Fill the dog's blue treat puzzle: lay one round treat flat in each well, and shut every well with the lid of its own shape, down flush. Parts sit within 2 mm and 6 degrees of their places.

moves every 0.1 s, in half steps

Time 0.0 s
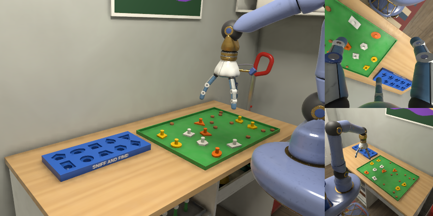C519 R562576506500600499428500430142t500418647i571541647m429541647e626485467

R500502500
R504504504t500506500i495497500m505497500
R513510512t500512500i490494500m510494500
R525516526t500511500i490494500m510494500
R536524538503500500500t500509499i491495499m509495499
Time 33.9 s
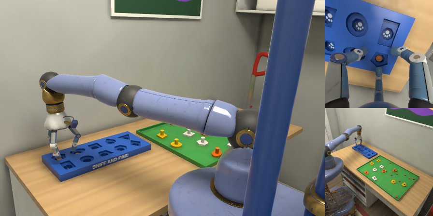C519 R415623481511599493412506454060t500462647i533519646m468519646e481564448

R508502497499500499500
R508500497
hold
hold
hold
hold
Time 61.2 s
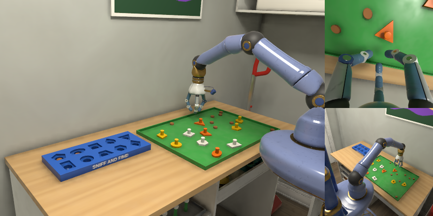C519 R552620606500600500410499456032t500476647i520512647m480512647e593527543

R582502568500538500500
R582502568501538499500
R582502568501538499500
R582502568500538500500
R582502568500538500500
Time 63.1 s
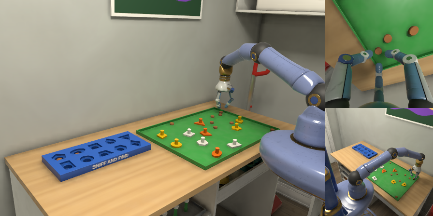C519 R592624640500600500402500520032t500476647i520512647m480512647e611539565

hold
hold
hold
R500506500500504500500t500498500i502501500m498501500
R501510501501508501500
R503516500501512501500
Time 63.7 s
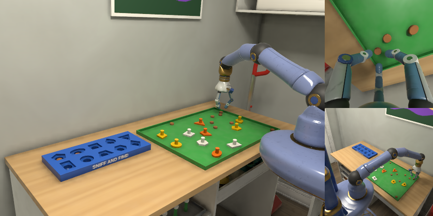C519 R592625640500600500403500523034t500474647i521513647m479513647e611540565

R504522499500512500500
R503530500500510500500
R501532501500506500500
R501526499e492512500
R501520499
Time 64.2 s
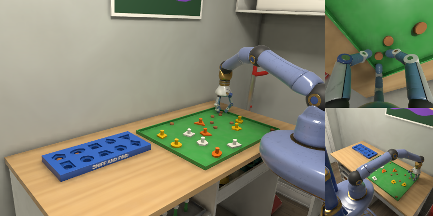C519 R593632640500600500405500530036t500474647i522513647m478513647e610543565

R500514500
R501510501
hold
hold
R500506500
R500504500m499500500
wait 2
Rt500506500i496498500m505497500
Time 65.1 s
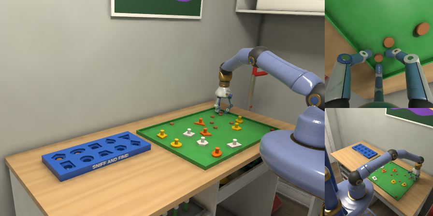C519 R592633640500600500405500530036t500474647i522513646m477513646e609544565

Rt500511500i491495500m510494500
Rt500503499i496498499m503498499
Rt500504498i491495497m506497497
Rt500504498i492495497m506497497
Rm505497499
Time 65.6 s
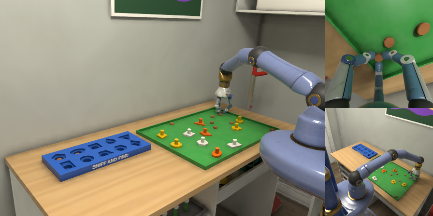C519 R592633640500600500405500530019t500482645i515509645m485508645e609544566

Ri496498499
hold
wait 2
R500496500m504498498
R500486500
R500472500
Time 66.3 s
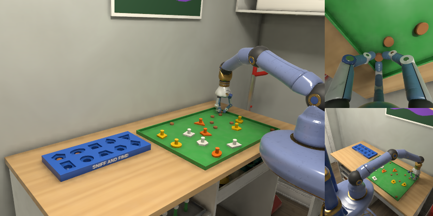C519 R592631640500600500405500530018t500482646i515508646m486508646e609543565

R500462500
R500460500
R500462500
R500472500
R500484500
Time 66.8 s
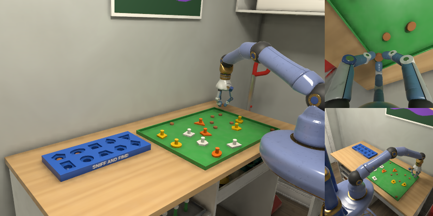C519 R592622640500600500405500530018t500482646i515508646m486508645e610538564

R500494500
R500498500
hold
hold
hold
B500503500
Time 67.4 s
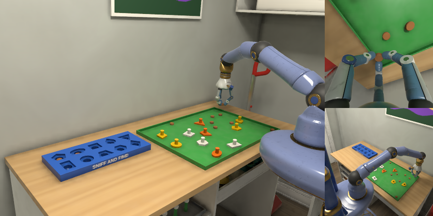C519 R592620640500600500405500530018t500482646i515508646m486508645e610538564

B500510500
B500518500
B500526500
B500533500
B500539501
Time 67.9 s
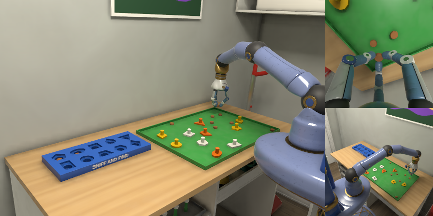C519 R583620631500600500405500530018t500482646i515508646m486508645e602538556

B500544501
B500550500
B501554500
B501558501
B500560501
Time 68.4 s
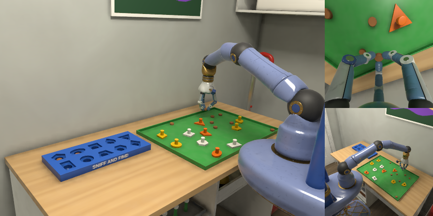C519 R562621612500600500405500530018t500482646i515508646m486508645e582538538

B500561501
B500561500
B500561500
B500560501
B500558501
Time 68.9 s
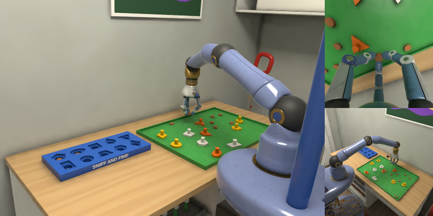C519 R538620590500600500404500530018t500482646i515508646m486508645e559538516

B501555501
B501550500
B500545500
B500539501
B500533501
